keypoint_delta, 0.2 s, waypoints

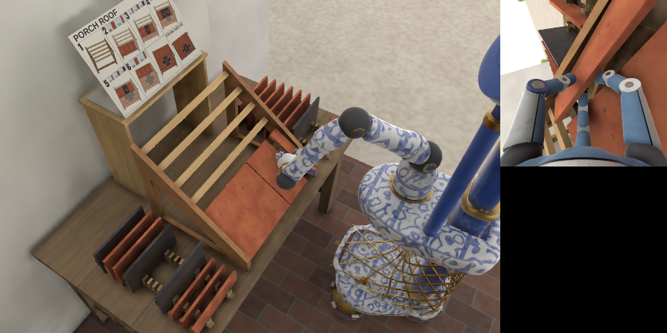R 148 1324 1132, 15 50 86, -67 69 -28, 31, tips 0 -22 147, 22 11 147, -22 11 147. Base. Camera 2173, -1 78 63, 100 1 0

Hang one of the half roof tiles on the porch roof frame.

R505501474504498502498504499t500501500i501500500m500500500 B500500500
